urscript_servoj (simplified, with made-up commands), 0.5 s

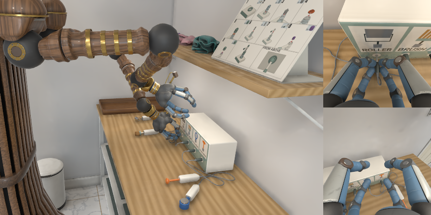R joints 12 99 -121 115 -149 95 85, 739 -5 1118, 87 -21 -45, -48 -61 -63, 65, tips 0 -42 179, 43 0 179, 0 42 179, -42 0 179. L joints 46 79 -132 105 6 -53 -113, 754 236 854, 73 -1 -69, 51 -66 55, 19, tips 0 20 177, 17 0 176, 3 -19 177, -20 4 177. Torso joints 441. Base. Camera 337 -1202 1559, 20 92 -34, 98 -20 5
right: servoj([0.2082, 1.7286, -2.1076, 2.0119, -2.5978, 1.6660, 1.4783])
right: rq_move(170)
right: set_thumb([0.000, -0.042, 0.179])
right: set_index([0.043, 0.000, 0.179])
right: set_middle([0.000, 0.042, 0.179])
right: set_ring([-0.042, 0.000, 0.179])
left: servoj([0.7989, 1.3852, -2.3025, 1.8263, 0.0990, -0.9316, -1.9801])
left: rq_move(230)
left: set_thumb([0.000, 0.020, 0.177])
left: set_index([0.017, 0.000, 0.176])
left: set_middle([0.003, -0.019, 0.177])
left: set_ring([-0.020, 0.004, 0.177])
set_torso([0.441])
set_base([0.000, 0.000, 0.0000])

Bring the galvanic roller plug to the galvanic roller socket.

right: servoj([0.2076, 1.7276, -2.1086, 2.0109, -2.5987, 1.6662, 1.4789])
right: set_thumb([0.000, -0.043, 0.179])
right: set_index([0.042, 0.000, 0.179])
left: servoj([0.8095, 1.2719, -2.3213, 1.8157, -0.1350, -1.1135, -1.9144])
left: rq_move(225)
left: set_thumb([0.000, 0.022, 0.178])
left: set_index([0.020, 0.000, 0.177])
left: set_middle([0.000, -0.020, 0.177])
left: set_ring([-0.020, 0.000, 0.177])
set_base([0.000, 0.000, 0.0001])
